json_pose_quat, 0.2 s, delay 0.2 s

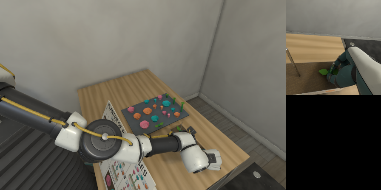R 300 -768 65, 38 15 -91, 38 -92 1, 2, tips 16 35 125, 16 60 126, 6 44 72, -9 41 64, -22 39 58. Base. Camera -77 -642 697, 71 31 -63, 36 -93 -5
{"arm": {"position": [0.300, -0.768, 0.065], "rotation": [0.036, -0.959, -0.191, -0.205], "gripper": 0.002, "thumb": [0.016, 0.035, 0.125], "index": [0.016, 0.060, 0.126], "middle": [0.006, 0.044, 0.072], "ring": [-0.009, 0.041, 0.064], "little": [-0.022, 0.039, 0.058]}, "base": [0.000, 0.000, 0.000]}

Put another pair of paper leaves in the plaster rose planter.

{"arm": {"position": [0.300, -0.768, 0.064], "rotation": [0.036, -0.959, -0.191, -0.204], "gripper": 0.010, "thumb": [0.016, 0.029, 0.125], "index": [0.016, 0.065, 0.126], "ring": [-0.010, 0.041, 0.064], "little": [-0.021, 0.039, 0.058]}}
